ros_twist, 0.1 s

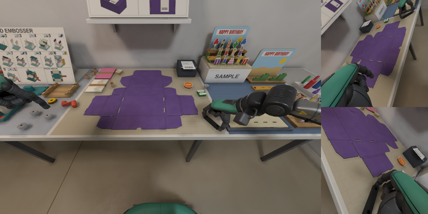R 472 -222 14, 0 0 -100, 85 52 0, 47, tips 16 5 124, 15 90 125, 6 44 69, -10 40 61, -21 40 55. L 369 351 177, -1 0 -100, -77 64 1, 57, tips 15 2 124, 15 -96 125, 6 -44 74, -10 -40 66, -21 -39 60. Base. Head 0 32. Camera 198 0 387, 69 0 -72, 0 -100 0

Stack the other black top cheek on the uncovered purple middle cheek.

right_twist: {linear: {x: 0.000, y: 0.002, z: 0.060}, angular: {x: 0.00, y: 0.00, z: 0.00}}
right_gripper: {position: 0.032}
right_thumb: {thumb_x: 0.000, thumb_y: 0.000, thumb_z: 0.000}
right_index: {index_x: 0.000, index_y: 0.000, index_z: 0.000}
right_middle: {middle_x: 0.000, middle_y: 0.000, middle_z: 0.000}
right_ring: {ring_x: 0.000, ring_y: 0.000, ring_z: 0.000}
right_little: {little_x: -0.002, little_y: 0.002, little_z: -0.013}
left_twist: {linear: {x: 0.000, y: 0.000, z: 0.000}, angular: {x: 0.00, y: 0.00, z: 0.00}}
left_gripper: {position: 0.058}
left_thumb: {thumb_x: 0.000, thumb_y: 0.000, thumb_z: 0.000}
left_index: {index_x: 0.000, index_y: 0.000, index_z: 0.000}
left_middle: {middle_x: 0.000, middle_y: 0.000, middle_z: 0.000}
left_ring: {ring_x: 0.000, ring_y: 0.000, ring_z: 0.000}
left_little: {little_x: 0.000, little_y: 0.000, little_z: 0.000}
cmd_vel: {linear: {x: 0.000, y: 0.000}, angular: {z: 0.00}}
head: {pan: 0.00, tilt: 0.00}
